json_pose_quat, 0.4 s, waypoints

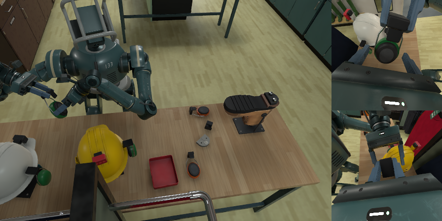R 329 -184 402, 24 84 -48, 93 -7 35, 32. L 356 -151 339, 16 -79 -59, -93 7 -35, 92. Base. Camera 1004 187 1087, -60 13 -79, 16 99 4
{"right": {"position": [0.329, -0.184, 0.402], "rotation": [0.218, -0.568, -0.645, -0.463], "gripper": 0.032}, "left": {"position": [0.356, -0.151, 0.339], "rotation": [0.201, 0.548, -0.702, 0.408], "gripper": 0.092}, "base": [0.000, 0.000, 0.000]}

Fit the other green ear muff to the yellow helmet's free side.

{"right": {"position": [0.370, -0.180, 0.402], "rotation": [0.213, -0.567, -0.648, -0.462], "gripper": 0.000}, "left": {"position": [0.348, -0.111, 0.369], "rotation": [0.200, 0.547, -0.705, 0.404]}}
